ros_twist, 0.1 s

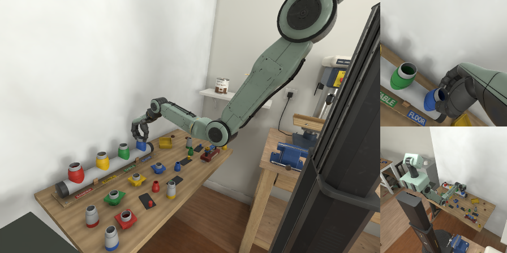R 710 -144 134, 3 -10 -99, 98 -18 5, 34, tips 19 29 148, 32 81 150, 8 81 150, -14 51 68. Base. Camera 120 588 610, 35 -85 -38, -90 -41 10

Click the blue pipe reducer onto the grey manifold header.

twist: {linear: {x: 0.000, y: 0.000, z: 0.000}, angular: {x: 0.00, y: 0.00, z: 0.00}}
gripper: {position: 0.034}
thumb: {thumb_x: 0.000, thumb_y: 0.000, thumb_z: 0.000}
index: {index_x: 0.000, index_y: 0.000, index_z: 0.000}
middle: {middle_x: 0.000, middle_y: 0.000, middle_z: 0.000}
ring: {ring_x: 0.000, ring_y: 0.000, ring_z: 0.000}
cmd_vel: {linear: {x: 0.000, y: 0.000}, angular: {z: 0.00}}
